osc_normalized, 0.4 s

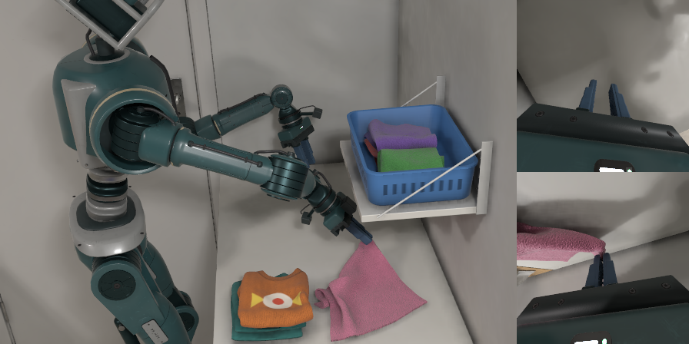R 563 -193 834, 62 -32 -71, 46 89 0, 4. L 543 180 869, 24 -28 -93, -75 -66 0, 24. Base. Camera -25 -1564 1845, 20 85 -48, 96 -27 -8

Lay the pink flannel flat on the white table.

[0.004, 0.325, 0.223, -0.015, -0.031, 0.046, 1.00, 0.000, 0.000, 0.000, 0.000, 0.000, 0.000, 0.57, 0.000, 0.000, 0.000]
